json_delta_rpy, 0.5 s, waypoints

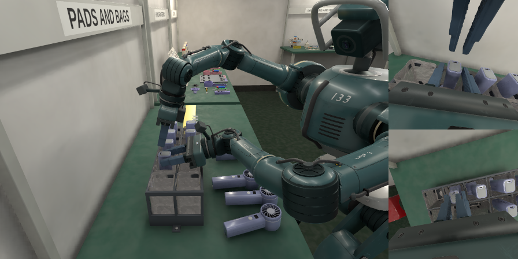R 595 -29 1019, 26 -5 -96, -18 -98 0, 13. L 589 -30 958, 95 -17 -25, -18 -98 0, 42. Base. Camera 592 571 1351, -14 -88 -45, -99 16 -2

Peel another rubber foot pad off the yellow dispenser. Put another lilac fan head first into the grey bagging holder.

{"right": {"position": {"x": -64.0, "y": -186.5, "z": 0.4}, "rotation": {"roll": -0.4, "pitch": -2.0, "yaw": 0.2}, "grip": 0.25}, "left": {"position": {"x": -133.6, "y": 32.7, "z": 15.4}, "rotation": {"roll": 5.0, "pitch": 25.2, "yaw": 1.2}, "grip": 0.48}}
